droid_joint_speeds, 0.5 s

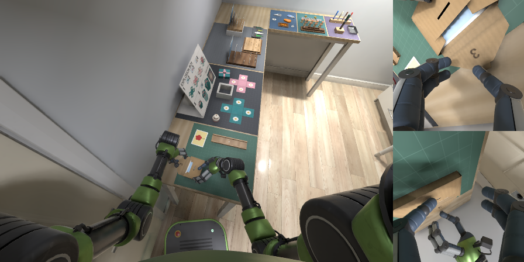R joints -6 -13 91 27 -49 -142, 399 -42 49, -10 76 -65, -84 29 46, 71, tips 0 -44 145, 12 44 147, -12 44 147. L joints -19 9 75 -11 -93 -51, 502 49 39, 15 -41 -90, -31 84 -44, 34, tips 0 32 148, 12 -20 147, -12 -20 147. Torso joints 816. Base. Camera 100 -7 956, 53 -4 -85, -8 -100 0

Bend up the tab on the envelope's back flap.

[0.00, 0.00, 0.00, 0.00, 0.00, 0.00, 0.37, 0.000, -0.002, -0.001, 0.000, 0.000, 0.000, 0.000, 0.000, 0.000, 0.08, -0.01, -0.07, -0.01, 0.09, -0.06, 0.81, 0.000, -0.015, -0.003, 0.000, 0.000, 0.000, 0.000, 0.000, 0.000, 0.000, 0.000, 0.000, 0.000]
